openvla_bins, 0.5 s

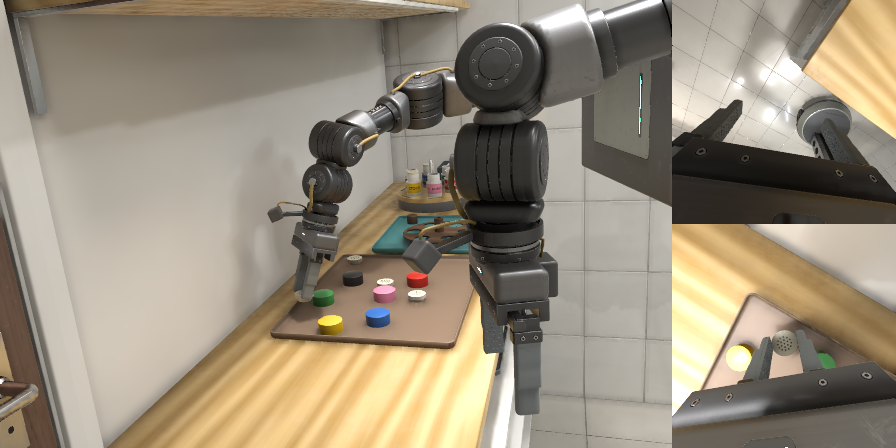R -63 125 1235, -23 97 13, -40 -21 89, 34. L 171 143 636, 10 96 27, -2 -27 96, 110. Base. Camera 504, -10 -96 -27

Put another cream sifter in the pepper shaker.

150 88 216 130 153 134 56 128 128 128 128 128 128 255 128 128 128
